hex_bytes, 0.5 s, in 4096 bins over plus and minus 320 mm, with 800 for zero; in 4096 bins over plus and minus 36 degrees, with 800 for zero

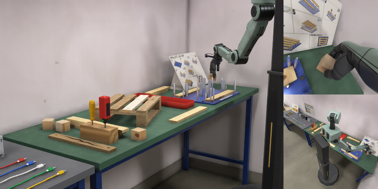R 578 536 3245, 0 100 1, 4 -1 100, 49, tips 19 20 149, 31 88 150, 8 88 150, -13 50 71. Base. Camera 1496, 0 21 98, 100 0 0

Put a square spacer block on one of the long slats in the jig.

9706A569680E7F8C3BB437FE7E080C8028138078018148078008097ED800800800
